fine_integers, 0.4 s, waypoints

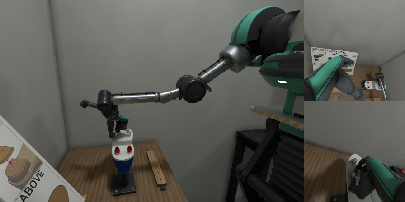R 528 -382 170, 0 0 -100, -45 -89 0, 6, tips 18 32 106, 18 61 108, 6 45 63, -10 43 56, -22 42 50. L 498 30 646, -4 -73 -68, -93 -23 29, 96, tips 15 12 123, 21 -106 124, 4 -106 125, -13 -107 122, -28 -104 102. Base. Camera 514 262 494, -23 -94 -24, -97 23 2
52788,-38166,16962,-30564,7241,8,612,1830,3208,10617,1833,6121,10842,603,4519,6284,-977,4309,5580,-2199,4173,5045,49817,3049,64575,19615,-13570,5497,9600,1504,1197,12309,2112,-10563,12424,394,-10617,12531,-1257,-10692,12154,-2814,-10439,10221,0,0,0

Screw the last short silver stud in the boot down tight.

52720,-38500,16901,-30934,-5040,-27,1310,1830,2692,10611,1839,6482,10806,605,4447,6244,-985,4329,5565,-2168,4175,5042,49807,3021,64573,19614,-13571,5492,9600,1503,1196,12309,2112,-10563,12425,394,-10616,12531,-1257,-10692,12153,-2814,-10439,10221,9,6,3
